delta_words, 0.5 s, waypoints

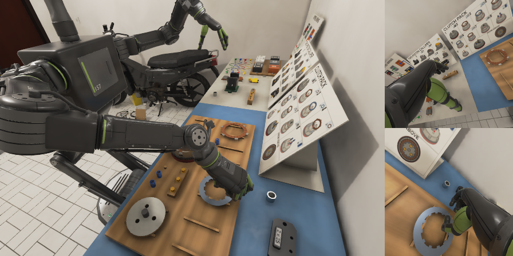R 85 464 296, 1 100 -1, 94 -1 -34, 16, tips 17 25 106, 17 69 108, 7 44 74, -10 40 66, -21 39 60. L 79 188 863, 0 100 0, -97 0 24, 96, tips 15 12 123, 21 -106 124, 4 -106 125, -13 -107 122, -28 -104 102. Base. Camera 505, -4 60 80, 100 7 0

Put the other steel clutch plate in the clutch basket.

R right 1 down 27 away 1 tipaway 0t500500500i500500500m500500500r500500500l500500500 L right 0 B500500500
